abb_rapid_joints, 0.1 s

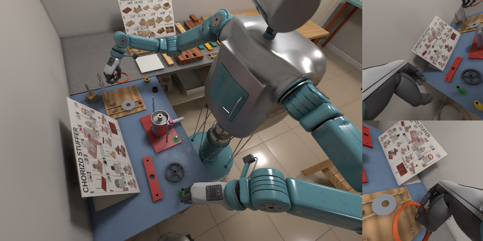R joints 36 37 -5 79 55 -76 -30, 559 -382 151, 1 0 -100, 88 48 1, 0, tips 18 36 106, 19 53 108, 7 44 66. L joints 122 81 -114 120 86 -54 15, 449 329 301, 0 0 -100, -90 43 0, 35, tips 15 -22 124, 21 -72 125, 4 -72 125. Torso joints 350. Base. Camera 583 363 840, -31 -46 -83, -90 42 10
T_ROB_R: MoveAbsJ [36.3,36.8,-5.4,79.4,55.3,-76.3,-30.2], vmax, fine, tool0;
T_ROB_R: g_MoveTo 0.0;
T_ROB_R: Set_thumb [17.7,36.1,105.9];
T_ROB_R: Set_index [19.3,53.2,107.6];
T_ROB_R: Set_middle [6.6,44.2,65.6];
T_ROB_L: MoveAbsJ [122.4,81.5,-113.7,119.8,85.7,-54.5,15.0], vmax, fine, tool0;
T_ROB_L: g_MoveTo 35.3;
T_ROB_L: Set_thumb [14.8,-21.9,123.9];
T_ROB_L: Set_index [20.7,-72.1,125.0];
T_ROB_L: Set_middle [3.9,-72.3,125.2];
Set_torso [349.6];
Set_base [0.0,0.0,0.0];

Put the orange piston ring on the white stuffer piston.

T_ROB_R: MoveAbsJ [39.0,33.5,-8.1,83.1,52.4,-77.4,-24.6], vmax, fine, tool0;
T_ROB_R: Set_thumb [17.7,39.9,104.7];
T_ROB_R: Set_index [19.9,49.3,105.6];
T_ROB_R: Set_middle [6.6,44.9,64.2];
T_ROB_L: MoveAbsJ [122.3,81.4,-113.7,119.8,85.7,-54.4,15.0], vmax, fine, tool0;
T_ROB_L: g_MoveTo 35.0;
T_ROB_L: Set_thumb [14.9,-21.8,124.0];
T_ROB_L: Set_middle [3.9,-71.4,125.1];
Set_base [0.0,-0.1,0.0];
